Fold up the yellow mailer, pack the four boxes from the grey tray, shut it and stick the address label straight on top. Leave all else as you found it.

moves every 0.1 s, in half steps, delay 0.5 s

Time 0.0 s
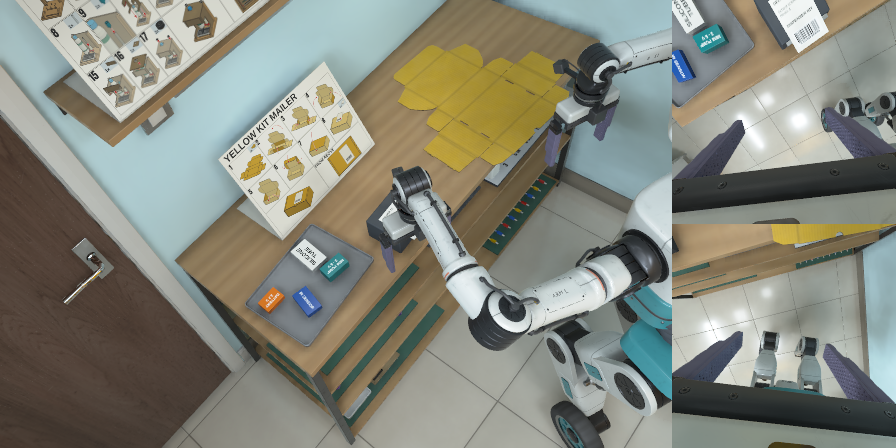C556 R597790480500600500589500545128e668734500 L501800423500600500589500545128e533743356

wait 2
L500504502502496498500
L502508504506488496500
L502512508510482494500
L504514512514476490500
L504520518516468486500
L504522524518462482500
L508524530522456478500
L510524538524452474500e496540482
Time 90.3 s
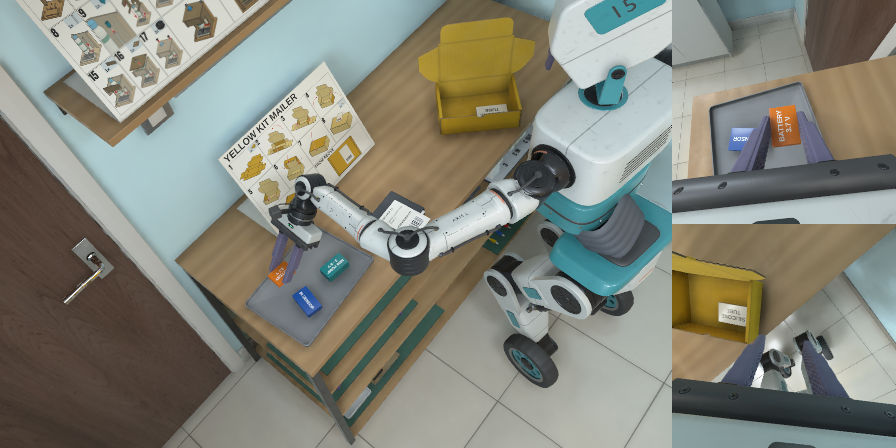C556 R609808567483598500598517500059e694743584 L414831435455578457430499572041e496774410

L589484591500516498500
L589488591500516498500
L591496591500514498500
L591502593500514498500
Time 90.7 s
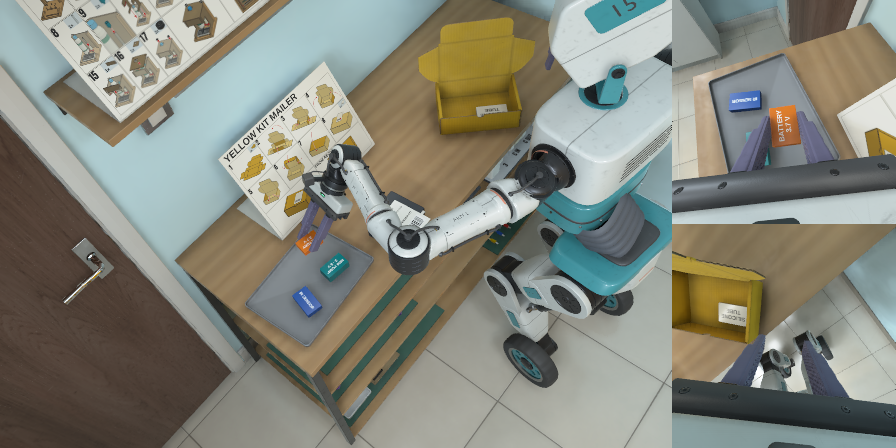C556 R609808567483598500598517500059e694742584 L432826454450578462439500579041e496772411

L591502593500516498500e485470588
L591502593500516498500e493450596
L589502591500516498500e503440602
L589502591500516498500e515436608
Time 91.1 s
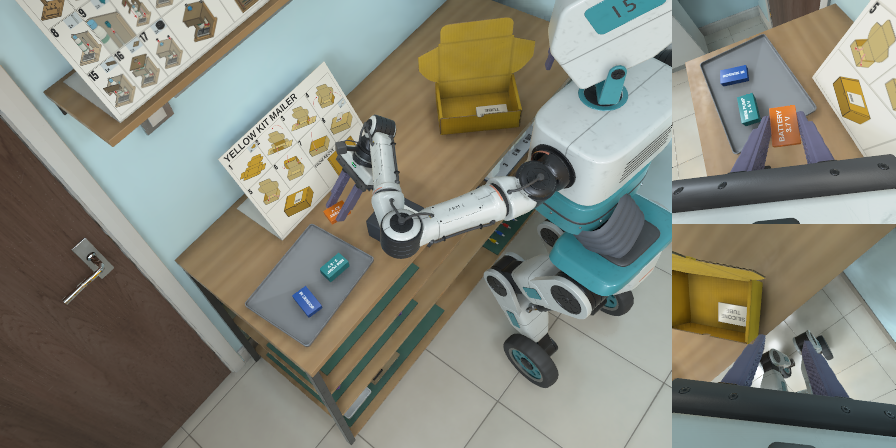C556 R609808567483598500598517500059e694743584 L451822474446578468449500586041e492768420

L589504591502516498500e523450610
L591506593502514498500e533454612
L591510593500516498500e541468614
L591510593500516498500e545486610
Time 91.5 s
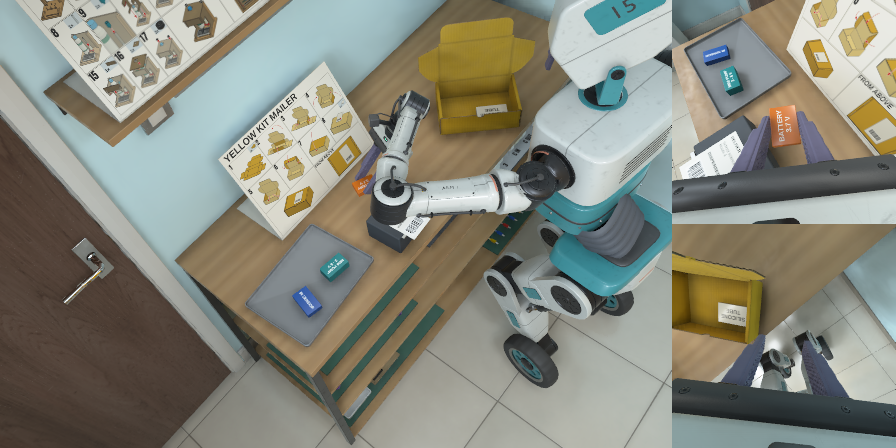C556 R609808567483598500598517500059e694743584 L470822494443578474459500591041e489761439

L591510593502516498500e547500604
L591506591502516500500e563488599
L589504591502516500500e573480589
L589502591500516500500e575492581
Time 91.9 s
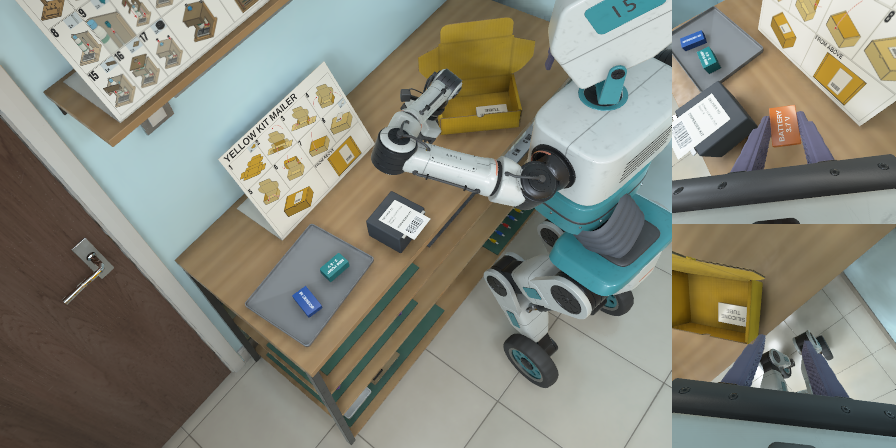C556 R609808567483598501598517500059e694743584 L490823514441578481470500595041e494749464

L587502591500516498500e573508575
L587504589502516498500e573516569
L585504585502516500500e573518561
L571502573502514500500e566516549
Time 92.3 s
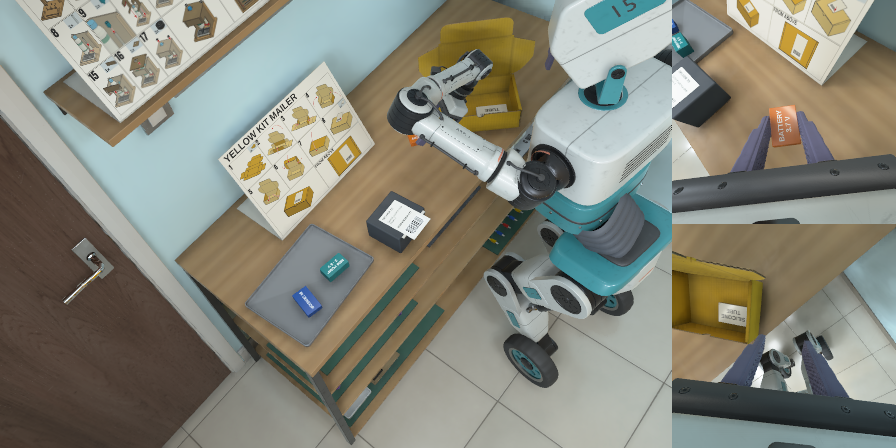C556 R608808567483598501598517500059e694742584 L509825534439579488481500598041e505747488

L548500552502510500500
L526500530502508500500
hold
L500500502
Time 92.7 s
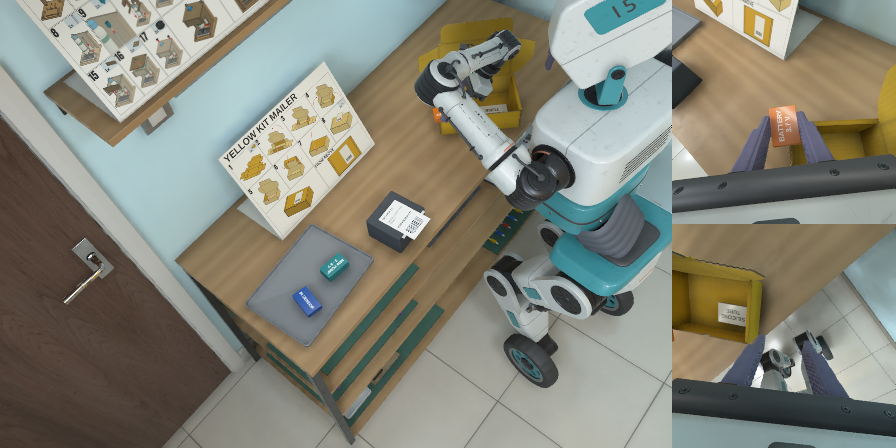C556 R609808567483598500598517500059e694743584 L529825554439579494492501600041e522747505

hold
hold
L498514500
L498530502
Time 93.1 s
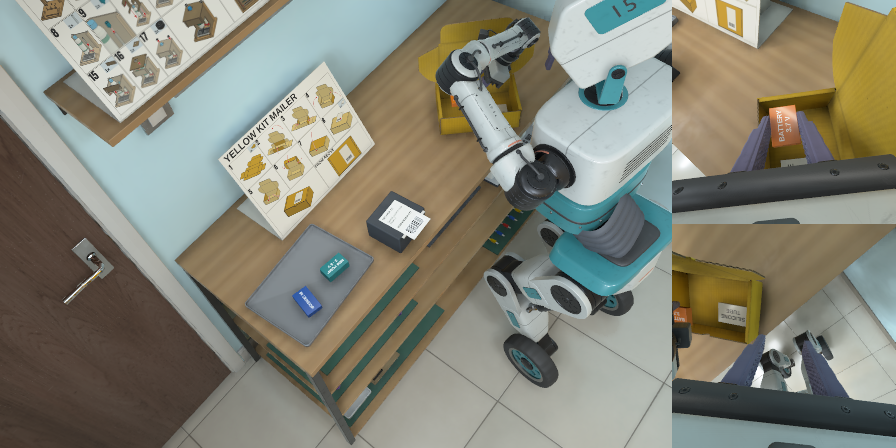C556 R609808567483598500598517500059e694743584 L540826566438579500500500600041e533750513

L500550502
L500566500
L500570500
L500564500500500500500e508532512
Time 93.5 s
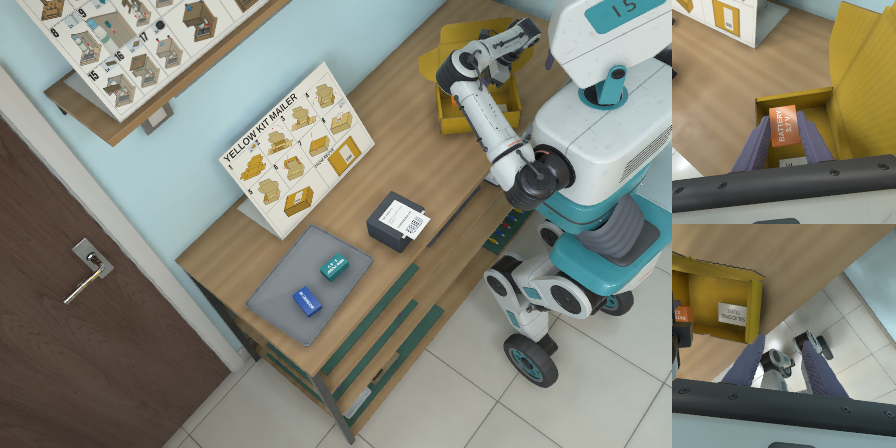C556 R609808567482598500598518500059e694743584 L540826566438579501500500600041e533750513

L500546500
L500528500500500500510
L500514500500500498509
hold
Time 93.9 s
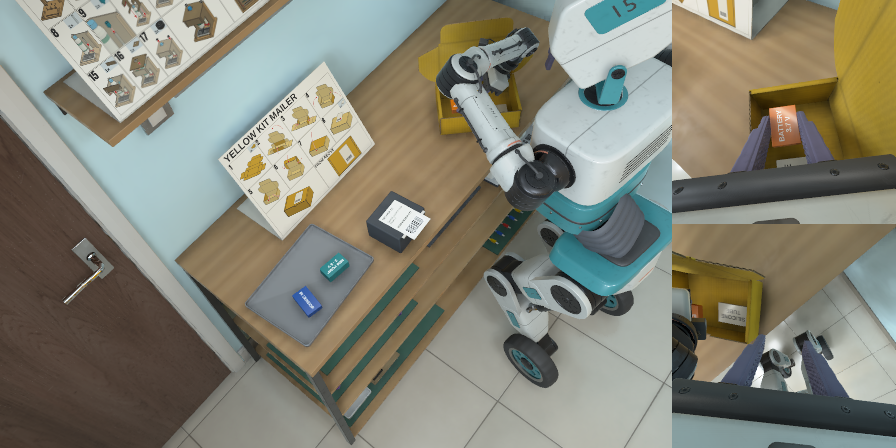C556 R609808567482598500598518500059e694743584 L540836566438579500500500600041e533756515

hold
hold
hold
hold
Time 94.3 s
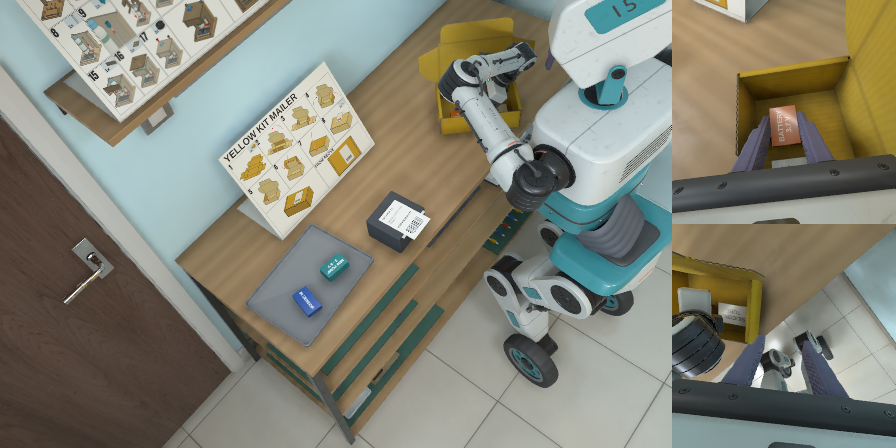C556 R609808567482598500598518500059e694743584 L540847566438578500500500600041e534762517

hold
L500480500
L500458500
L500426500
L496406496e494446482
L484418478500498500500e480446472
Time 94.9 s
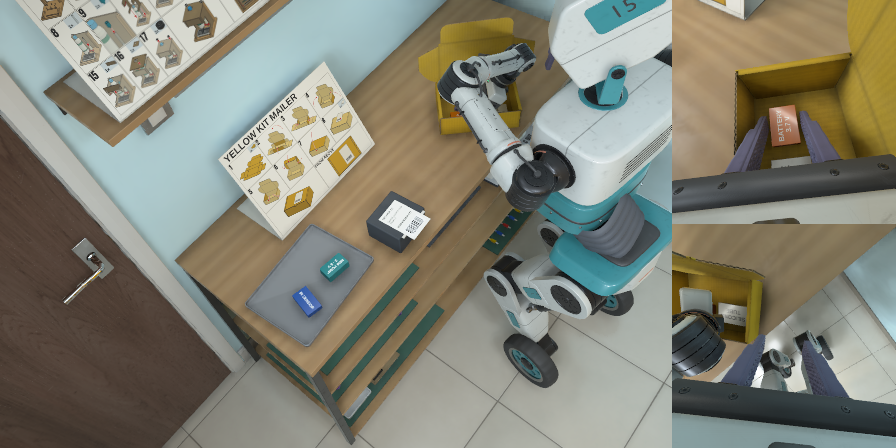C556 R609808567482598500598518500059e694743584 L540847566439579500500500600050e534762517

L468444456500494498505e458458462
L443472428502490494500e430468445
L423490407502488494509e411474425
L415496397502486492500e409482411
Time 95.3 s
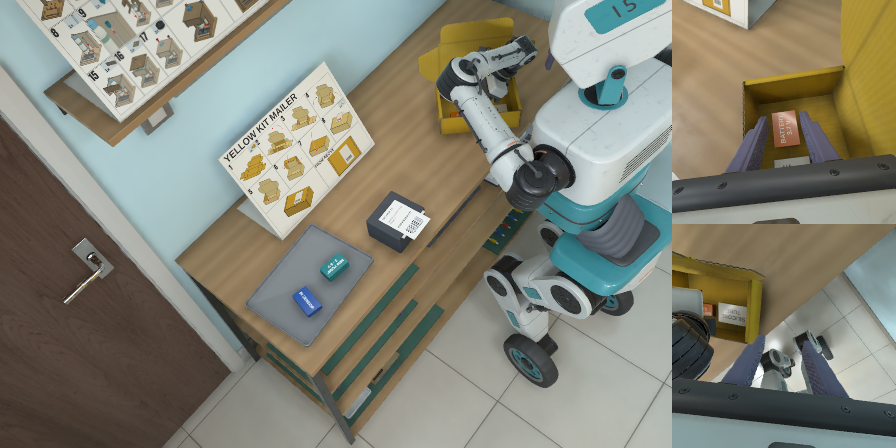C556 R609808567482598500598518500059e694743584 L540838566439579500500500600050e533757516

L415496395500486492504e413486399
L415498393500486492500
L415498393500486492504
L415494393502484494500
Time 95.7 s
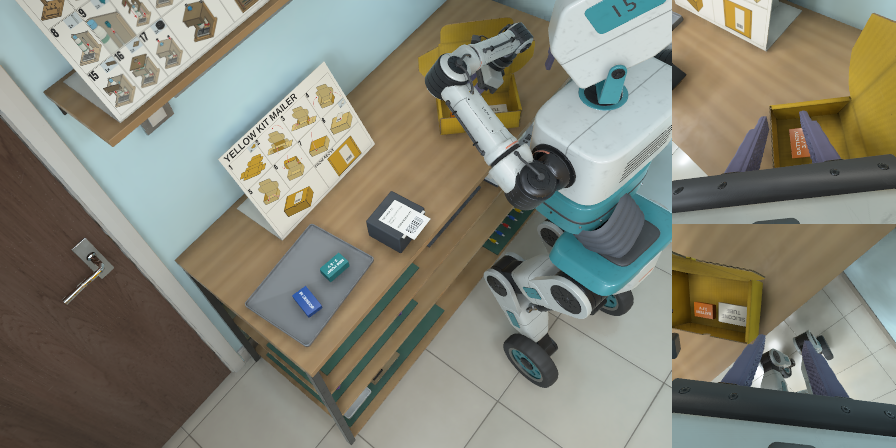C556 R609808567482598500598518500059e694743584 L533825557440580499496499600055e523747507

L415492393500484494504e449510362
L415494393500486492500e463518354
L415496393500486492504e475532350
L415498393500486494500e489542354
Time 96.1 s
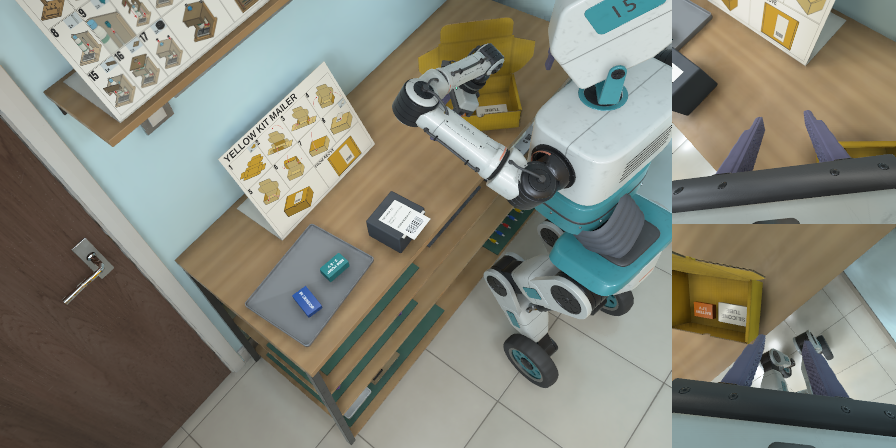C556 R609808567482598500598518500059e694743584 L515824534446584495487497599063e504744484

L413500393500486494504e503552360
L413500393502486494500
L413500393502486494504
L413502393500486494500
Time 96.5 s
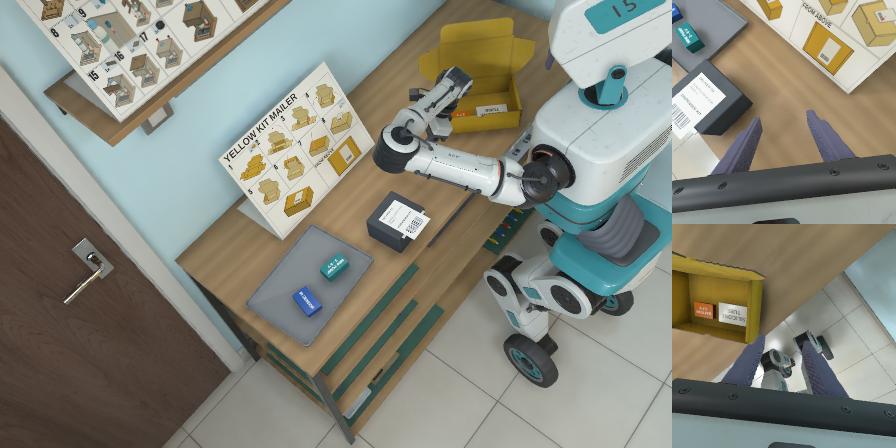C556 R609808567482598500598518500059e694743584 L497823511452587491477497597071e493747454

L411502393500486494504
L411502391500486494500
L413506391500486494504
L413516393500486494500
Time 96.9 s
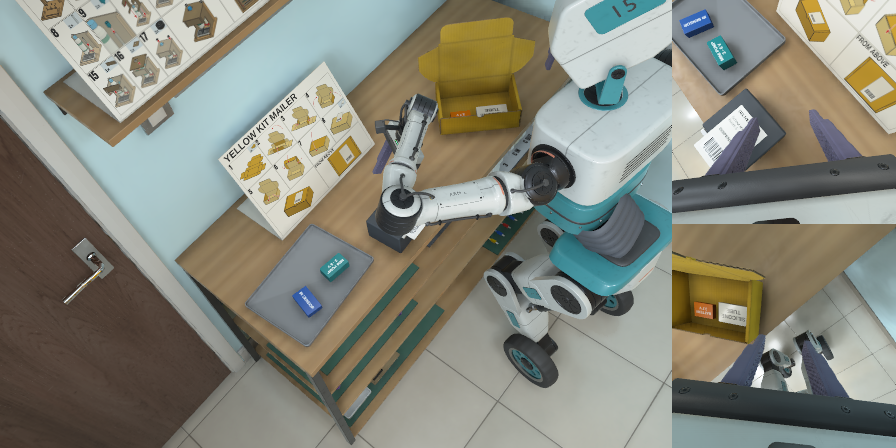C556 R609808567482598500598518500059e694743584 L479822488458590489467496594079e493759422

L413526393500486494503e524536476
L415534393500486494500e518528482
L417538397500488494500e512520490
L419538399500488494500
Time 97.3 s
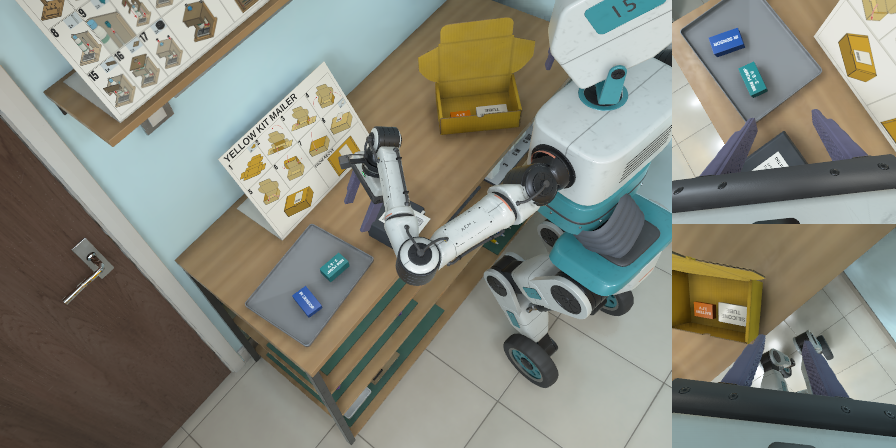C556 R609808567482598500598518500059e694743584 L461823465465593487458496591087e501775402

L423534407500488496505
L443526428498492498500
L462514452498494500500
L480506476
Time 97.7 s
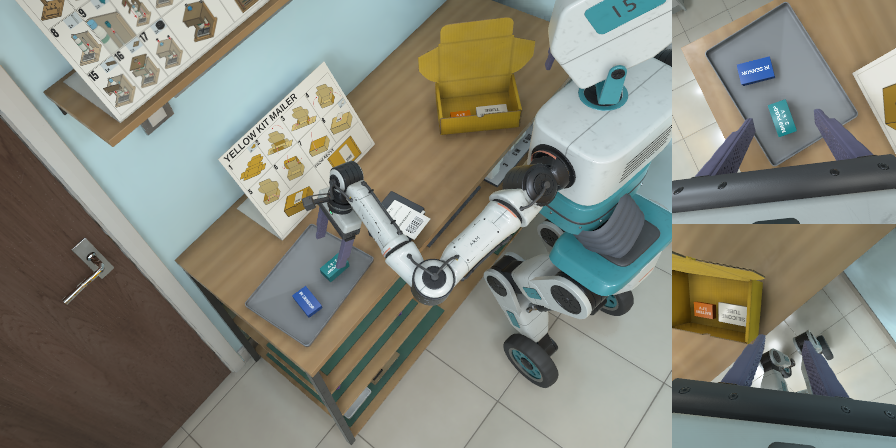C556 R609808567482598500598518500059e694743584 L443828442472595486449498586094e507783395

hold
L498500498498500500500
hold
hold
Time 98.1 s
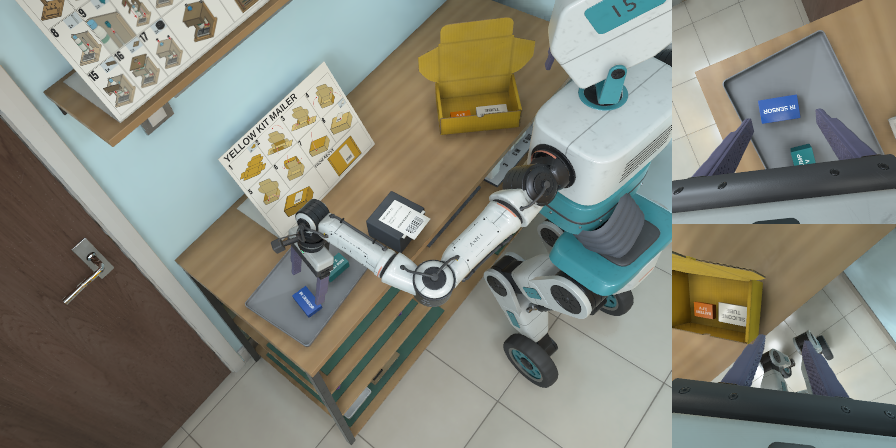C556 R608808567482598500598518500059e694743584 L429835424478596485442499582099e507783395

L500512498
L500524498
L498540496
L498548496
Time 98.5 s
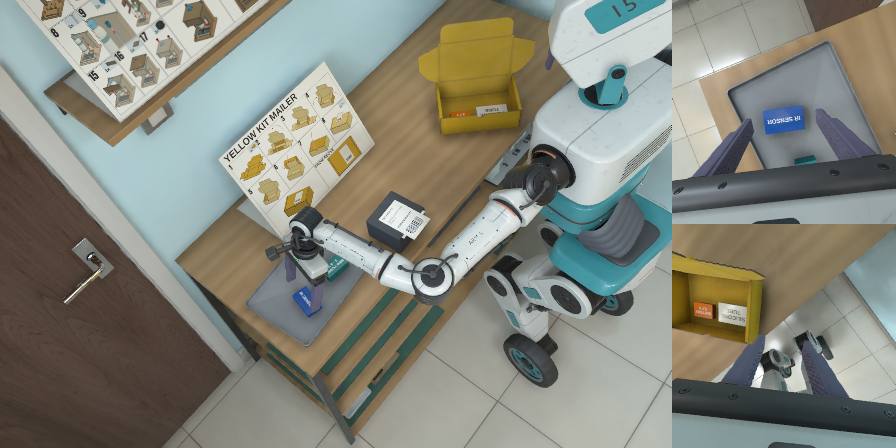C556 R609808567482598500598518500059e694743584 L426836421478596484441500581099e507782396

L500542498
L500530500
L500516500
hold
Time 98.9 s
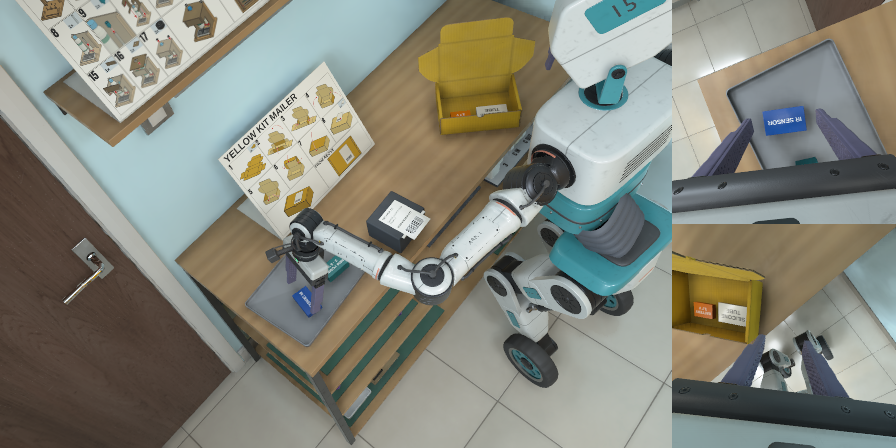C556 R609808567482598500598518500059e694743584 L426839420478596484441500581099e507782396

hold
L502500500500500500472
hold
hold
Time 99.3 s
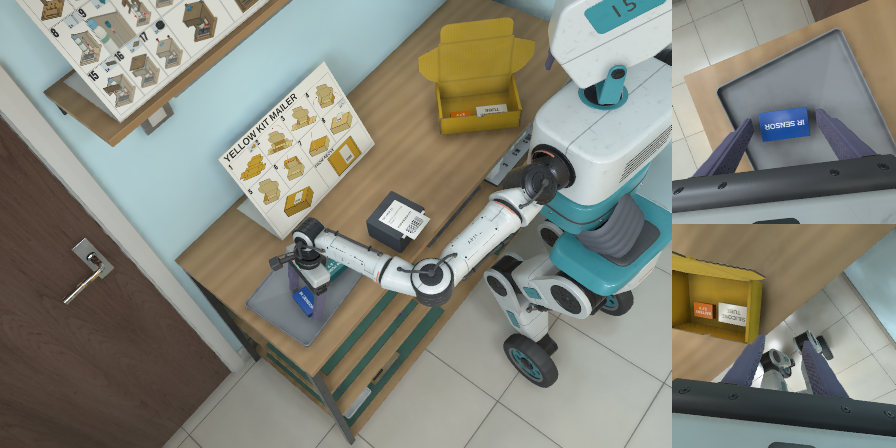C556 R609808567482598500598518500059e694743584 L426847420478596483441500581099e507782395

hold
hold
hold
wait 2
L498484500500500500497
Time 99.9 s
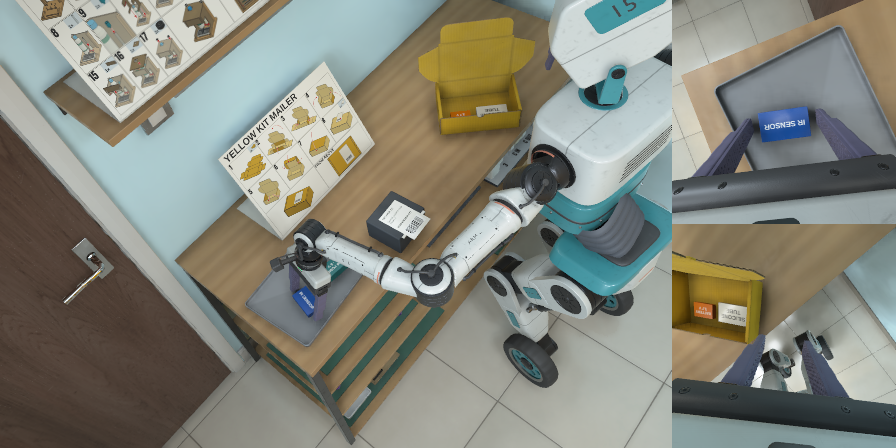C556 R609808567482598500598518500059e694743584 L426848420478596484441500581099e507783395

L500466500500500500497
L502450504500502500497
L508446510500504500497
L526446534500512500497
L549450560500524500497
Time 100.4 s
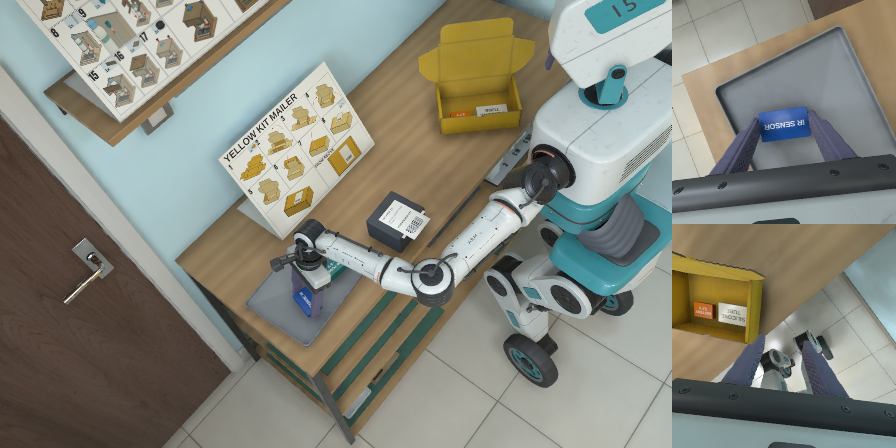C556 R609808567482598500598518500059e694743584 L426848420478596484441500581073e507783395

L567456579500532500497
L577462591500534500497
L581466595500536498497e500504500
L581468597500538498497e492500508
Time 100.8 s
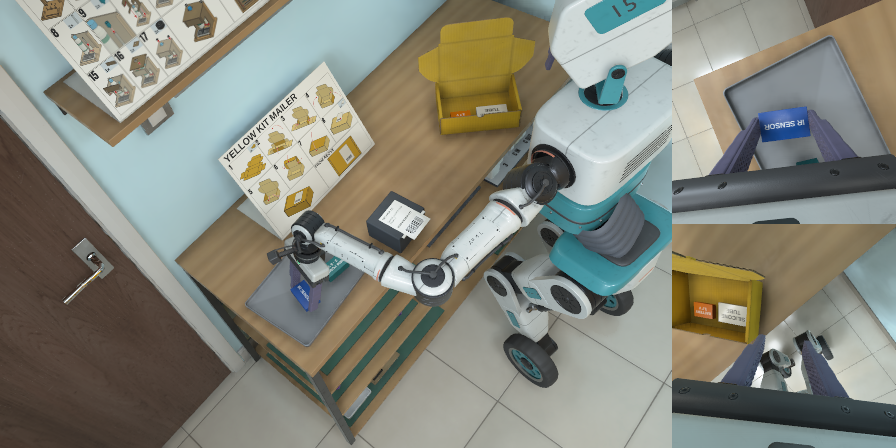C556 R609808567482598500598518500059e694743584 L427838421477596484442500582073e507782395

L583474599500538498497
L585482601500538498497
L587492601500538498497
L587498601502540498497
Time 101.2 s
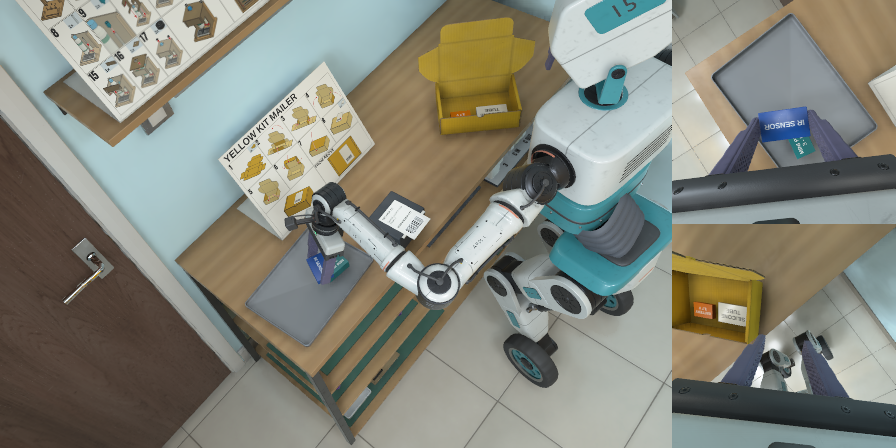C556 R609808567483598500598517500059e694742584 L440828437474596489461500592073e509784393

L587500601502540496497
L587502601500538496497
L587502603500538498497
L589502603502540498497e469440566
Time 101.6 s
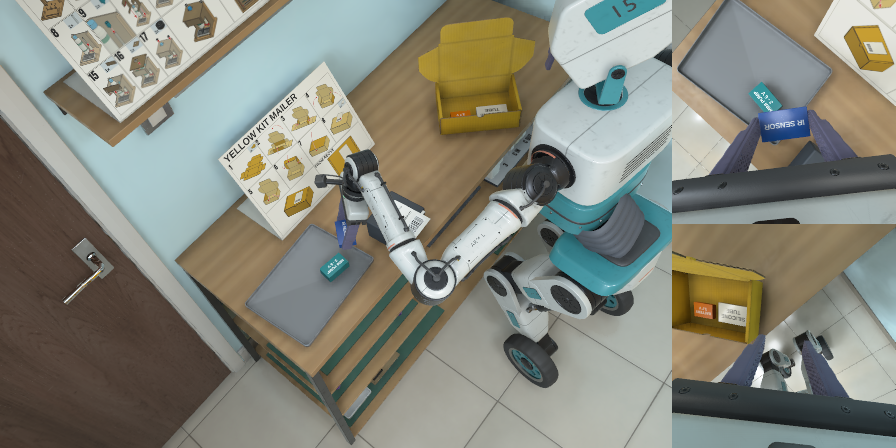C556 R609808567482598500598518500059e694743584 L457823458471596496488500599073e507781396

L589502603502540498497e471436574
L587500601502540498500e475438588
L589504603500540496497
L591506603502540498497
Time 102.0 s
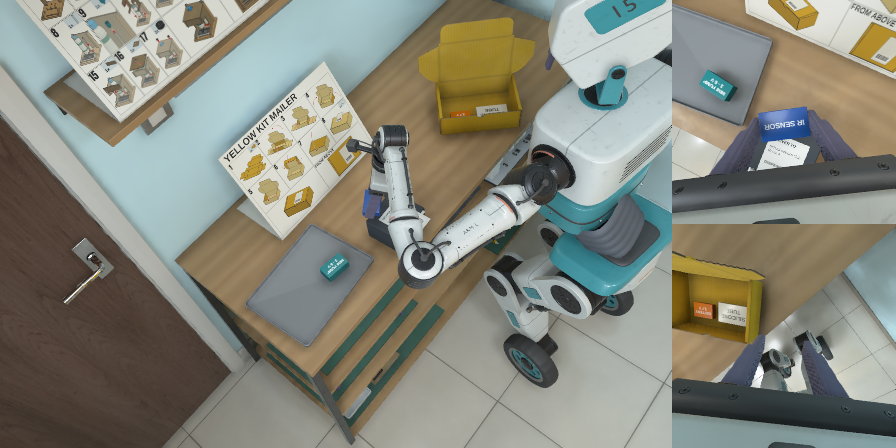C556 R609808567483598501598517500059e694743584 L475822479472596504517501599073e500773404

L593510605502540498497
L595512605502542498497e503460622
L595514607502542498497e511466622
L593512605502540498500e519478620
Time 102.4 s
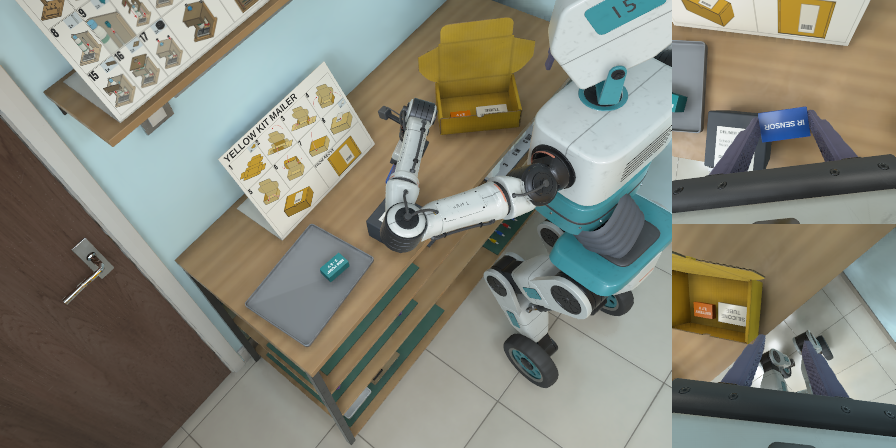C556 R609808567483598501598517500059e694743584 L494822501474596512544501590073e494760420

L591508603500540498500e525488616
L591506601500540498497e531496610
L591506601502540498497e539502606
L591506601502540498497e545506600
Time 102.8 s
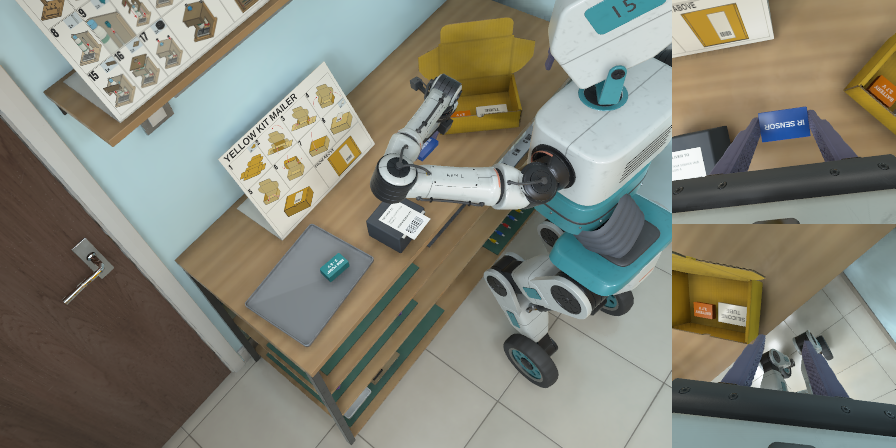C556 R609808567483598501598517500059e694743584 L513824524479596518569501572073e491750445

L589504601502538498497e551510596
L589504601502538498497e555518592
L589504597502538498497e561520585
L583504591502536498497e563520575
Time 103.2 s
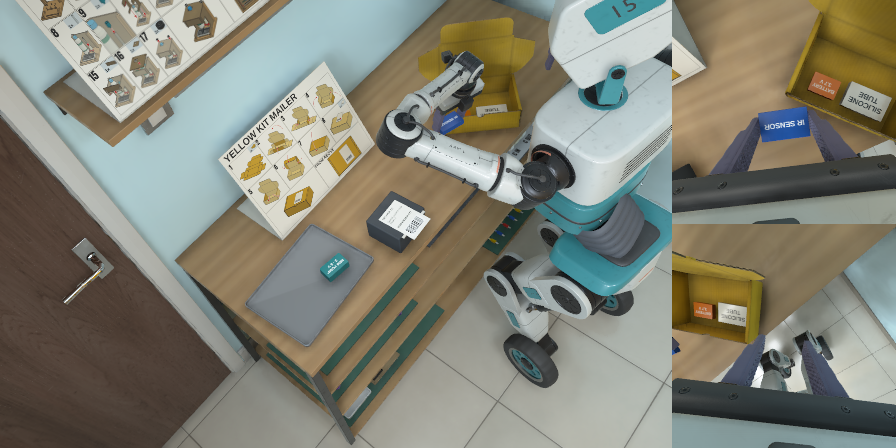C556 R609808567483598501598517500059e694743584 L532825545486596523587501549073e497746471

L563502571502528500497e550520556
L542502548502518500497e532516534
L520502524504508498497
L506502508502502498497
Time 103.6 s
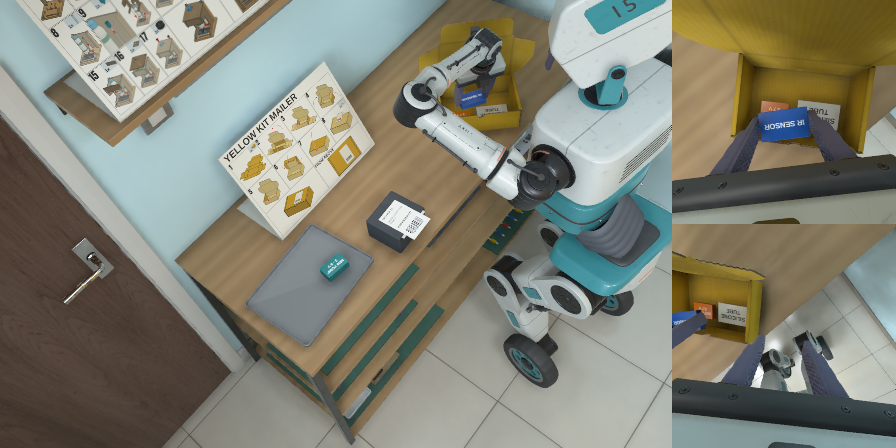C556 R609808567483598501598517500059e694743584 L551826567493596526598501522073e508749492

L500500502502500500497
L500500502502500500497
L500500500500500500497
L500500500500500500497
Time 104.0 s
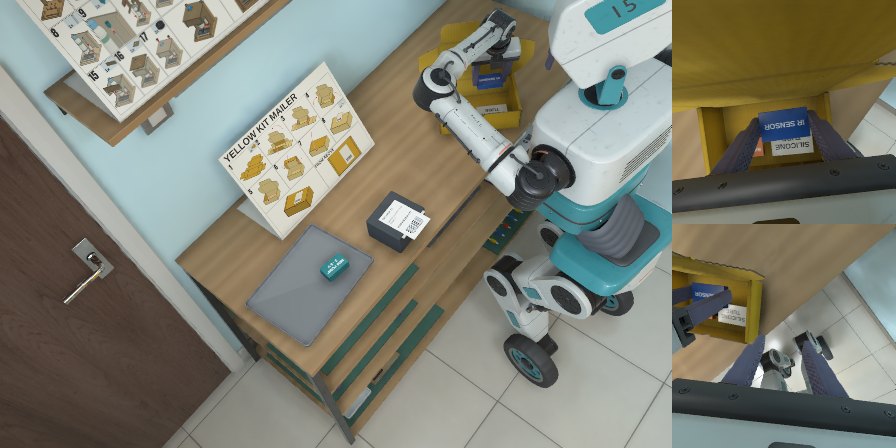C556 R609808567483598500598517500059e694743584 L564827582499596526600501501073e519752505

L502502500500500500497
L502514500500500500497
L502530500500500500497
L500550502
